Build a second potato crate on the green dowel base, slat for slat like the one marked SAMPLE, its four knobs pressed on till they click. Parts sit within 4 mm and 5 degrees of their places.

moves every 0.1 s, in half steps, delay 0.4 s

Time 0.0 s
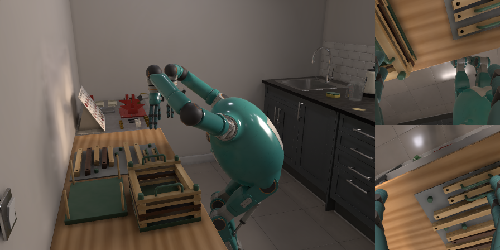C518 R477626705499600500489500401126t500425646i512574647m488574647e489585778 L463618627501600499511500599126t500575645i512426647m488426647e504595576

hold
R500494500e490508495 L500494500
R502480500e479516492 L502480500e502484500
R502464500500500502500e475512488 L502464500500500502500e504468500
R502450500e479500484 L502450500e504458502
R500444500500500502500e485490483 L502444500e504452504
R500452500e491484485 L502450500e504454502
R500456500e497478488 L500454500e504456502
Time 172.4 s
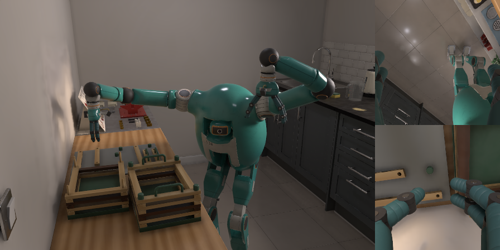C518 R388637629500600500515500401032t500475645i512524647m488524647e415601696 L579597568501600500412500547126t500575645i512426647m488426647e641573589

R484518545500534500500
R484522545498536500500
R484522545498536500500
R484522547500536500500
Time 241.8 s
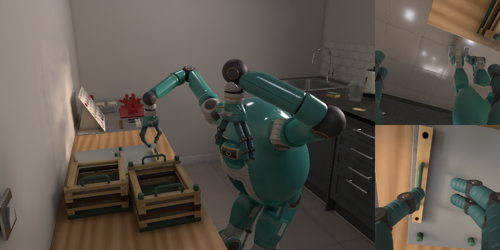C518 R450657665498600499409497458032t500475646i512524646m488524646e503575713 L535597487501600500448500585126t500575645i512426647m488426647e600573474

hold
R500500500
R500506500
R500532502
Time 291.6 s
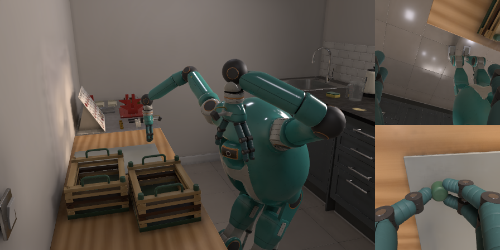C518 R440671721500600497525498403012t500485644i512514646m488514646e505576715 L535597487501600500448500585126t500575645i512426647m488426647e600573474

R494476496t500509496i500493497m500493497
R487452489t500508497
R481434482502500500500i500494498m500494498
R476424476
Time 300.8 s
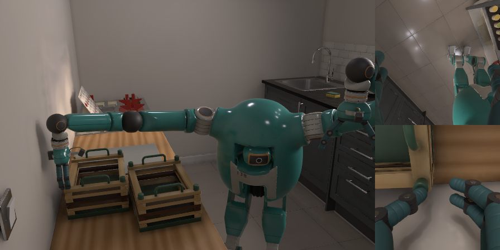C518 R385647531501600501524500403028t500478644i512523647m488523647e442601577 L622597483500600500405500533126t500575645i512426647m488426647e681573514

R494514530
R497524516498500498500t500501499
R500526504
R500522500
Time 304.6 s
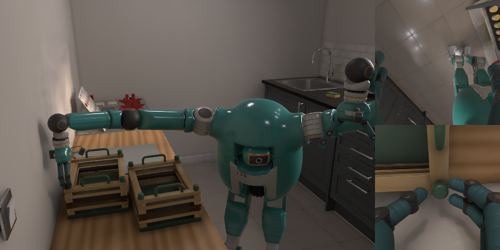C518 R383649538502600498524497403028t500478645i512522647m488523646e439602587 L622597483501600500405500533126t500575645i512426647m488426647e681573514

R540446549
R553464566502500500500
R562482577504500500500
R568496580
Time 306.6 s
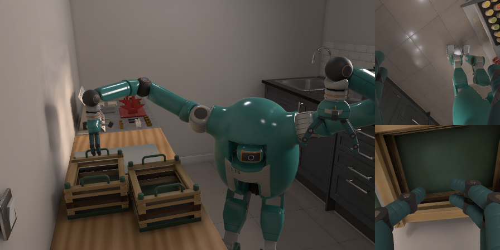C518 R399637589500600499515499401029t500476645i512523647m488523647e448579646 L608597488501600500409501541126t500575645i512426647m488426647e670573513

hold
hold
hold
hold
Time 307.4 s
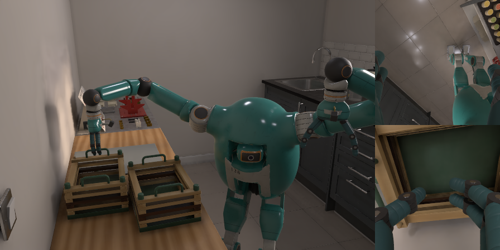C518 R400636588500600500515500401029t500476645i512523647m488523647e448579646 L609597487501600500409500541126t500575645i512426647m488426647e670573513

R469494586498494500500
R465498592498496500500
R465502590498496500500
R467508588498494500500
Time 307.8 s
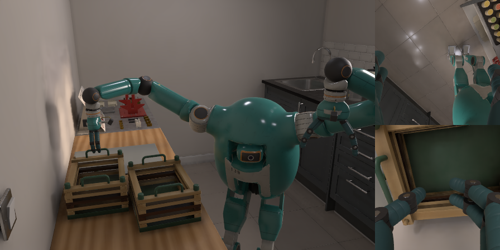C518 R398635593500600500516500401029t500476645i512523647m488523647e449577648 L609597487501600500409500541126t500575645i512426647m488426647e670573513

R469514584
R470524576500496500500
R475536564500496500500
R480550551
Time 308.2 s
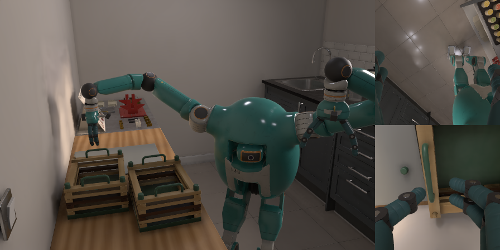C518 R391634612500600498520498402029t500476645i512523647m488523647e454574654 L609597487500600500409500541126t500575645i512426647m488426647e670573513

R485556537500498500500
R490558525
R495558514
R499556508
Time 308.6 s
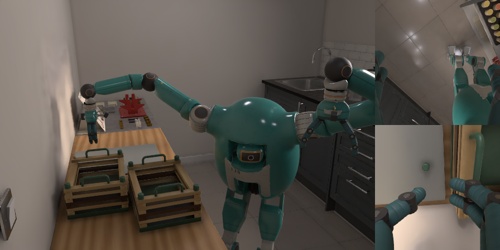C518 R385638627501600498523498403029t500476645i512523647m488523647e455575656 L609597487500600500409500541126t500575645i512426647m488426647e670573513

R500552504
R500552502
R500552500
R500552500
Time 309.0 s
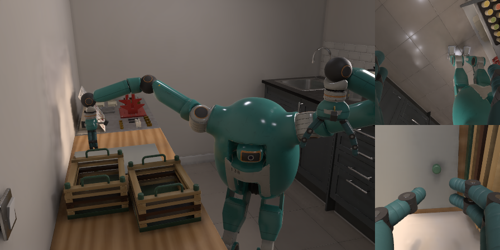C518 R382652635501600498524498403029t500476645i512523647m488523647e453578655 L609597487500600500409500541126t500575645i512426647m488426647e670573513

R502548500
R502530502
hold
hold
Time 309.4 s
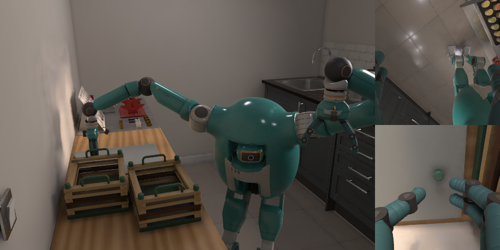C518 R382664635501600498524498403029t500476645i512523647m488523647e450581654 L609597487500600500409500541126t500575645i512426647m488426647e670573513

hold
hold
R496526498498500502500
R494552498
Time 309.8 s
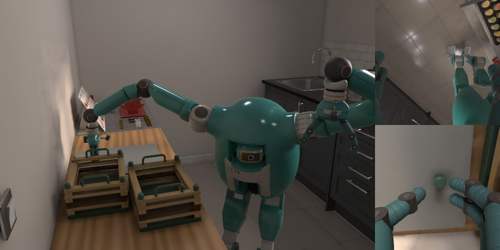C518 R382670636501600498524498403029t500476645i512523647m488523647e449582652 L609597487501600500409500541126t500575645i512426647m488426647e670573513

R496554498
R498540500
R500520502
hold
R500500500
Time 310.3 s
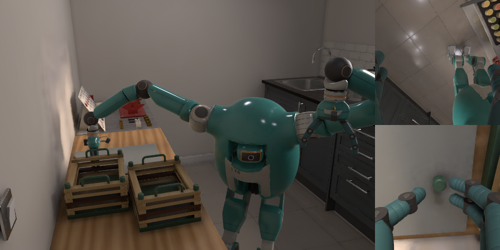C518 R381676635500600497525497403029t500476645i512523647m488523647e447584651 L609597487500600500409500541126t500575645i512426647m488426647e670573513

hold
Rt500504500i500495500m500495500
Rt500505500i500494500m500494500
Rt500505500m500494500
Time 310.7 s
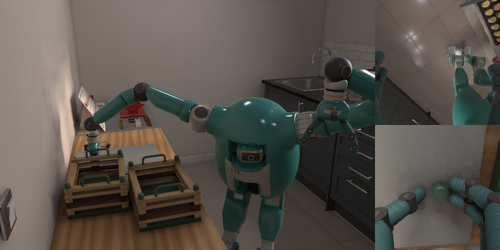C518 R381681635500600497525497403029t500476645i512523647m488523647e446586649 L609597487501600500409500541126t500575645i512426647m488426647e670573513

Rt500505500i500495500m500495500
Rt500503499i500497499m500497499
Rt500509496i500492497m500492497
Rt500502499i500498499m500498499
Rt500506499i500495499m500495499
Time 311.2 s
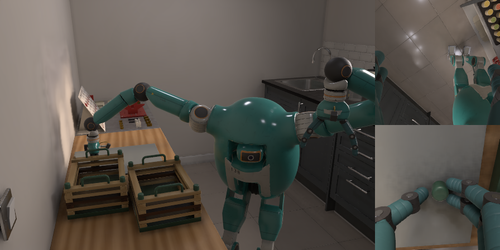C518 R381681635500600497525497403020t500480645i512518647m488518647e446586649 L609597487501600500409500541126t500575645i512426647m488426647e670573513

Rt500510496i500491497m500491497
Rt500515494i500488496m500488496
R500498500t500513494i500490496m500490496
R500484500t500511496i500491497m500491497
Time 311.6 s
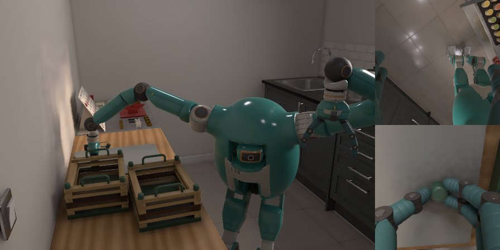C518 R381681635500600497525497403014t500484644i512515646m488515646e446586649 L609597487501600500409500541126t500575645i512426647m488426647e670573513

R500464500t500510496i500492497m500492497
R500446500500498500500t500509497
R500438500i500493498m500493498
R500458500t500508497
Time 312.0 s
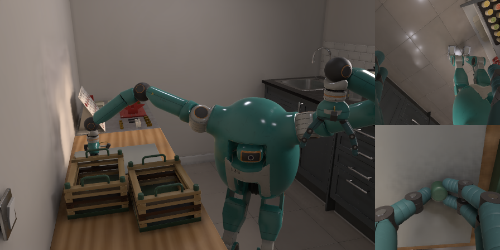C518 R381681635500600497525497403012t500485644i512514646m488514646e446586649 L609597487501600500409500541126t500575645i512426647m488426647e670573513

Ri500494498m500494498
R500500500t500507498
Ri500495498m500494498
R500496500t500506498m500495498
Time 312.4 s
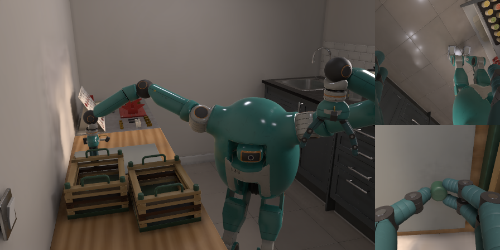C518 R381671635500600497525497403012t500484645i512514646m488514646e449582652 L609597487501600500409500541126t500575645i512426647m488426647e670573513

R498470498t500506498
R496440494t500505498i500496499m500496499
R491418485
R486412475
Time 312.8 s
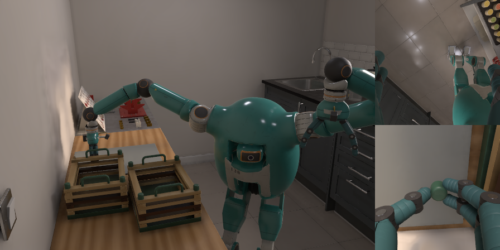C518 R381669635500600497525497403013t500484645i512514646m488514647e449582652 L609597487501600500409500541126t500575645i512426647m488426647e670573513

R477418458498500500500
R466430445t500504498m500496498
R459446433498500498500i500497499
R456462426498500498500t500504499
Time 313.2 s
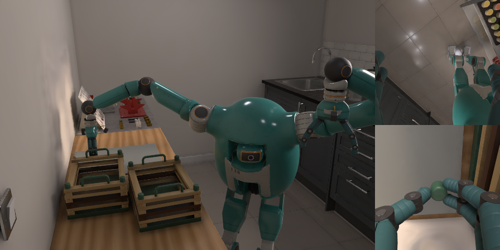C518 R380657634500600497525497403013t500484645i512515647m488514647e451580654 L609597487501600500409500541126t500575645i512426647m488426647e670573513

R456482426496500500500t500506498i500496498
R461500435t500508497i500494498m500495498
R474522454498500500500
R484536473m500494498
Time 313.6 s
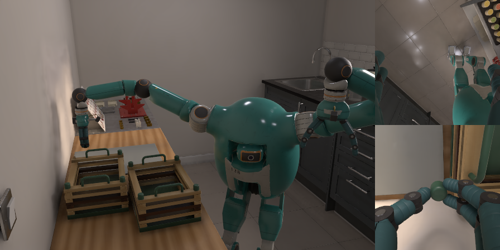C518 R374642623500600495525496403013t500484645i512515647m488514646e446583646 L609597487501600500409500541126t500575645i512426647m488426647e670573513

R491526489
R498510496
hold
hold
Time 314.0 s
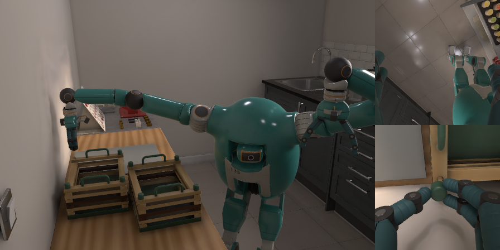C518 R367641609502600493524493403013t500484645i512514646m488514646e438592630 L609597487501600500409500541126t500575645i512426647m488426647e670573513

R502508502502500500500
R506518502506500498500
R504520502
R502518500
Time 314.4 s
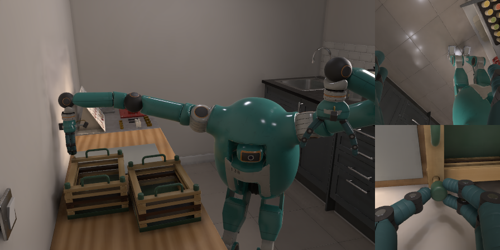C518 R366645608501600493524493403013t500484645i512514646m488514646e437594629 L609597487501600500409500541126t500575645i512426647m488426647e670573513

R500516498
R500514500
R500510500
hold
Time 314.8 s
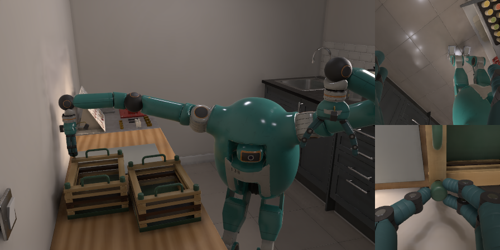C518 R366648608502600496524496403013t500484645i512514646m488514646e438594630 L609597487501600500409500541126t500575645i512426647m488426647e670573513

hold
Rt500504499i500497499m500497499
Rt500501500i500499500m500499500
Rt500498500i500502500m500502500
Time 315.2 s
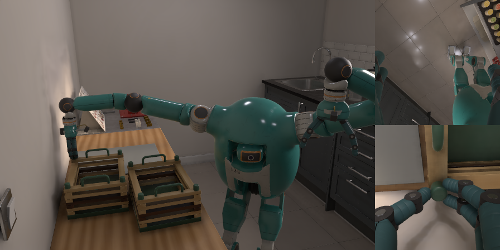C518 R366650608502600496524495403013t500484645i512514646m488514646e438595630 L609597487501600500409500541126t500575645i512426647m488426647e670573513

Rt500497500i500503500m500503500
Rt500496500i500504500m500504500
Rt500494500i500507500m500507500
hold
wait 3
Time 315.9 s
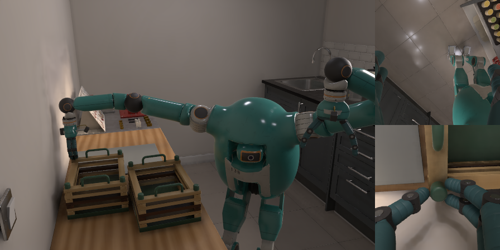C518 R366651608502600496524495403020t500480645i512518647m488517646e438595630 L609597487501600500409500541126t500575645i512426647m488426647e670573513

R500492500
R500476502502500502500
R502470496504500502500
R505474484506500502500
R506486470
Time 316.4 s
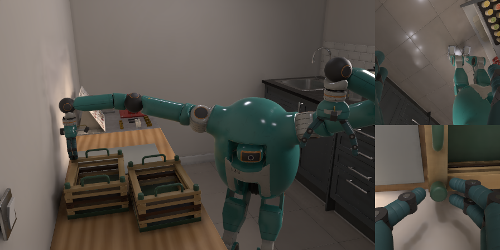C518 R366651608502600496524495403029t500476645i512523647m488523646e438595630 L609597487501600500409500541126t500575645i512426647m488426647e670573513

R509498465504500500500
R508508473
R503514486
R500516498
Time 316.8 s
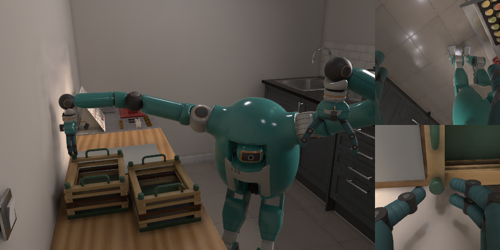C518 R367645607500600498524498403029t500476645i512523647m488523646e438593630 L609597487501600500409500541126t500575645i512426647m488426647e670573513

R500518502
R500520500t500499501
Rt500497502
R500506498
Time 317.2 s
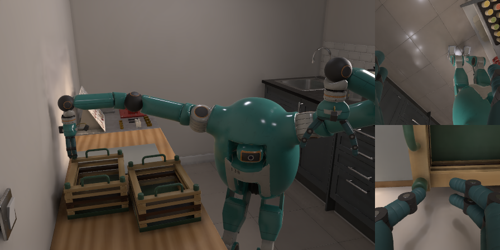C518 R368646601500600500524500403029t500476645i512523647m488523646e438594629 L609597487501600500409500541126t500575645i512426647m488426647e670573513

R500490500498500498500t500496503
R497484512t500496502
R494486532496500500500t500499501
R491500535496500500500t500501499
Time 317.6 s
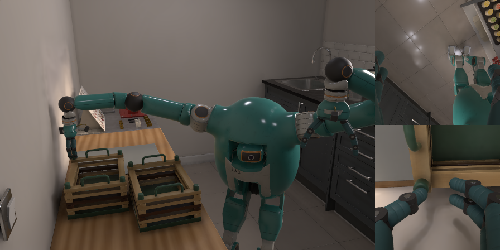C518 R368647602499600501524501403027t500479644i512523647m488523646e438594630 L609597487500600500409500541126t500575645i512426647m488426647e670573513

R492514529
R497524516498500498500
R499528508
R500522502
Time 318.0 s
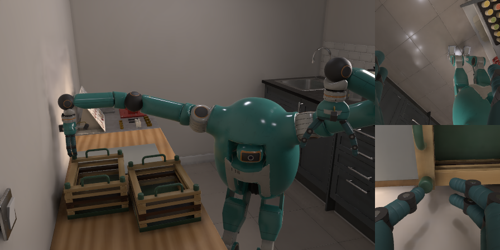C518 R367645604500600499524499403031t500475646i512523647m488523646e438593630 L609597487501600500409500541126t500575645i512426647m488426647e670573513

hold
hold
hold
hold
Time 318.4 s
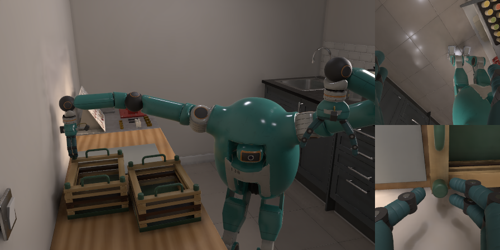C518 R366649609501600498524498403030t500476645i512523647m488523646e438594631 L609597487500600500409500541126t500575645i512426647m488426647e670573513

hold
R500500498
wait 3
Rt500505500i500495500m500495500
hold
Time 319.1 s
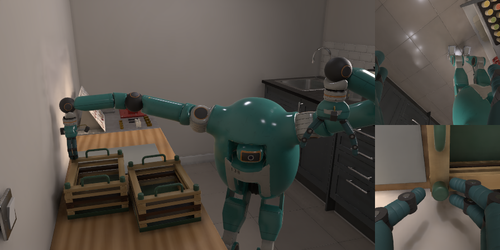C518 R366650608501600498524498403030t500476645i512523647m488523646e438594631 L609597487501600500409500541126t500575645i512426647m488426647e670573513

Ri500495500
Rt500505500i500495500m500495500
Rt500501500i500499500m500499500
Rt500507497i500494498m500494498
Rt500514494i500489496m500489496
Rt500518492i500485494m500485494
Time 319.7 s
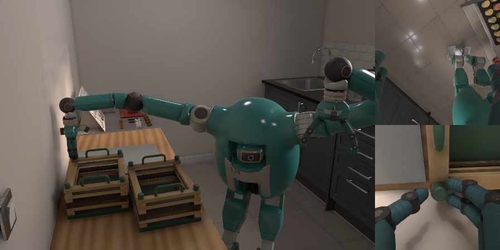C518 R366650608501600498524498403021t500480645i512519647m488518646e438594631 L609597487501600500409500541126t500575645i512426647m488426647e670573513

Ri500487495
Rt500513495i500489496m500488496
R500496500t500509497i500493498m500491497
R500494500
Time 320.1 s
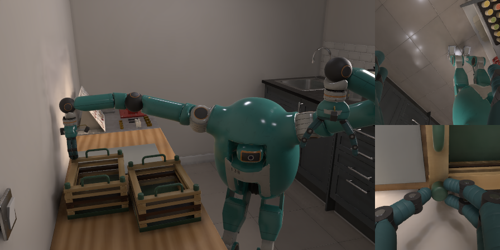C518 R366650608501600498524498403013t500485644i512515646m488516646e438594631 L609597487501600500409500541126t500575645i512426647m488426647e670573513

R500494500t500508497m500492497
R500492502t500509496m500491497
R500490502t500511496i500491497m500490497
hold
Rt500510496
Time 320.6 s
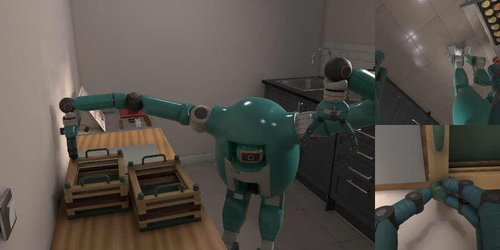C518 R366650608501600498524498403012t500485644i512515646m488515646e438594631 L609597487501600500409500541126t500575645i512426647m488426647e670573513

Rt500508497i500492497m500491497
Rt500506497i500493497m500493497
Rt500503499i500497499m500496499
Rt500501500i500499500m500499500
Rt500499500i500502500m500502500
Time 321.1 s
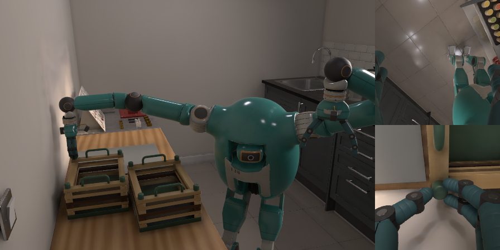C518 R366650608501600498524498403012t500486645i512515647m488515647e438594631 L609597487501600500409500541126t500575645i512426647m488426647e670573513

Rt500497500i500503500m500503500
R500502500500500500500t500495500i500504500m500504500
Rt500491501i500509500m500508500
Rt500491501
hold
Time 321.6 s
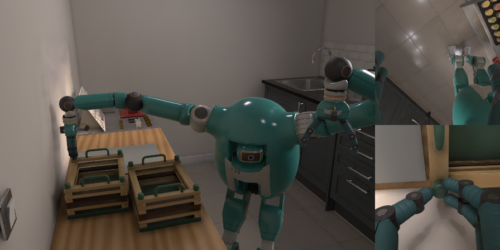C518 R366649608501600498524498403013t500486645i512516647m488516647e438594631 L609597487500600500409500541126t500575645i512426647m488426647e670573513

Ri500502500
Rt500498500
R506486498
R516460497
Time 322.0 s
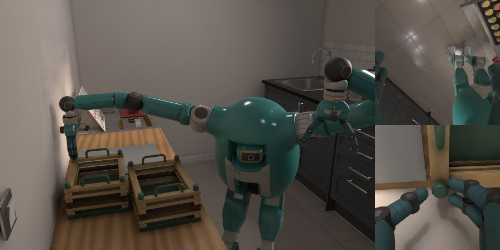C518 R366649609501600498524498403028t500478645i512523647m488523647e438594631 L609597487501600500409500541126t500575645i512426647m488426647e670573513

R536442497
R559440495502500500500
R577446494e539452569
R587456493
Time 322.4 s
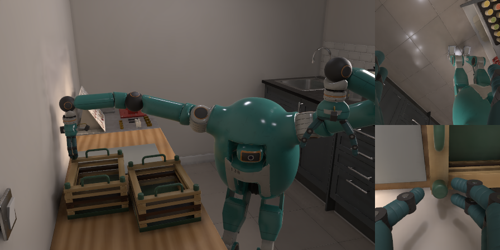C518 R367648608501600498524498403034t500474646i512525647m488525647e438593632 L609597487501600500409500541126t500575645i512426647m488426647e670573513

R591464493500500498500
R589470493502500498500
R585470491
R581472490
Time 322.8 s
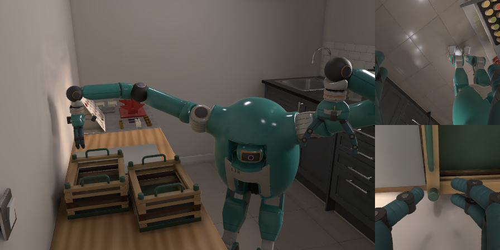C518 R378635607500600499524499403034t500474646i512525647m488525647e444584643 L609597487501600500409500541126t500575645i512426647m488426647e670573513

R561478493500500498500
R528490498
hold
hold
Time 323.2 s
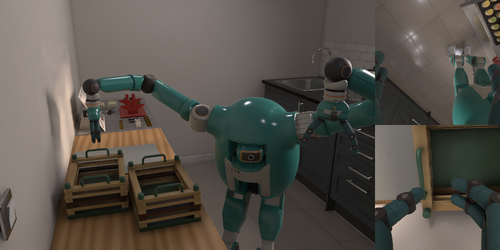C518 R397628606499600500524500403034t500474646i512525647m488525647e454577656 L609597487501600500409500541126t500575645i512426647m488426647e670573513

hold
hold
hold
hold
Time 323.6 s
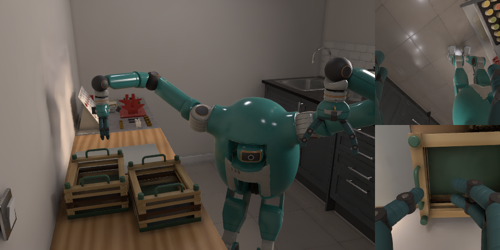C518 R405625605500600500524500403034t500474646i512525647m488525647e457575659 L609597487501600500409500541126t500575645i512426647m488426647e670573513

hold
hold
hold
hold
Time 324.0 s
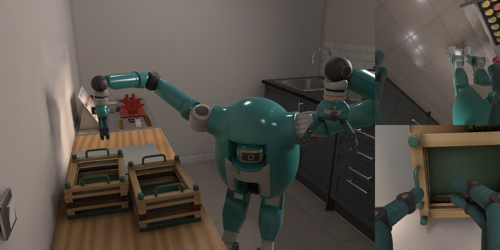C518 R405625605500600500524500403034t500474646i512525647m488525647e457575659 L609597487501600500409500541126t500575645i512426647m488426647e670573513

hold
hold
hold
hold
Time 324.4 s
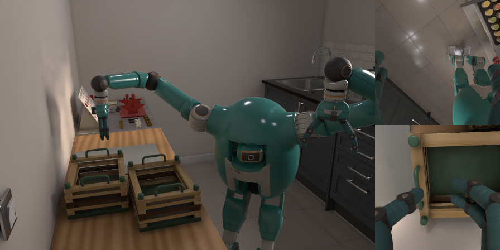C518 R405625605500600500524500403034t500474646i512525647m488525647e457575659 L609597487501600500409500541126t500575645i512426647m488426647e670573513

done
